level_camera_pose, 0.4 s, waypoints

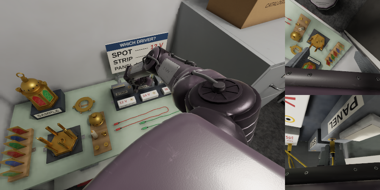R 61 724 685, 45 64 62, -81 0 59, 11. L -435 281 51, 0 100 0, -64 0 -77, 110. Base. Head -50 53. Camera 818, 0 80 60, 100 0 0
R515681421545564562419500559011 L391570263500600500436500423110 B500500500 E500500

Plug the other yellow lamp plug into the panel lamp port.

R515684421545564562419500559000
